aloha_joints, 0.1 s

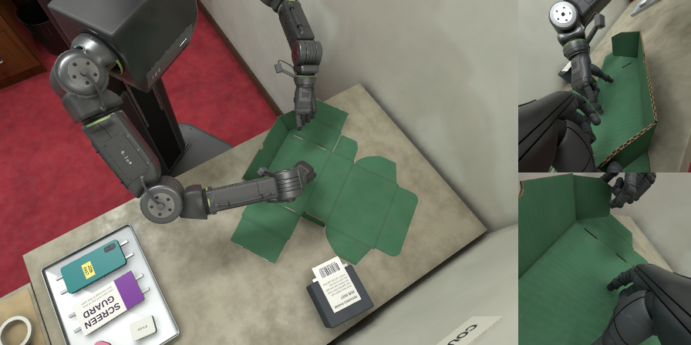R joints 48 24 -59 77 77 -62 -45, 532 -31 10, 1 1 -100, 15 99 1, 62, tips 13 -12 103, 13 89 104, 6 36 62, -9 33 55, -18 33 50. L joints 31 51 -47 115 66 -52 -15, 453 120 62, 7 -12 -99, -49 86 -14, 32, tips 13 -9 91, 13 -70 92, 5 -37 63, -8 -34 55, -18 -33 50. Torso joints 721. Base. Camera 597 -437 950, -17 36 -92, 88 48 3
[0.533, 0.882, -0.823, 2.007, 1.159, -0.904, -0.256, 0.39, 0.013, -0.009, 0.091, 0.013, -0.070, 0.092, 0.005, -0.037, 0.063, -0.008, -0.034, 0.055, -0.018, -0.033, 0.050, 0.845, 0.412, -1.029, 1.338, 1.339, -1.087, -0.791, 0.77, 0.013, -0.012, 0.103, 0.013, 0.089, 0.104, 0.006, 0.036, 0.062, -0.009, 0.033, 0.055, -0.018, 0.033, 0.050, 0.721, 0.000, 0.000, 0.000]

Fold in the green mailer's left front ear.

[0.623, 0.790, -0.863, 1.922, 1.256, -0.971, -0.399, 0.38, 0.013, -0.009, 0.090, 0.012, -0.070, 0.092, 0.005, -0.037, 0.063, -0.008, -0.034, 0.055, -0.018, -0.033, 0.050, 0.836, 0.403, -1.036, 1.308, 1.336, -1.079, -0.810, 0.58, 0.015, 0.001, 0.106, 0.014, 0.076, 0.107, 0.005, 0.037, 0.063, -0.009, 0.033, 0.056, -0.018, 0.033, 0.050, 0.720, 0.000, 0.000, 0.000]
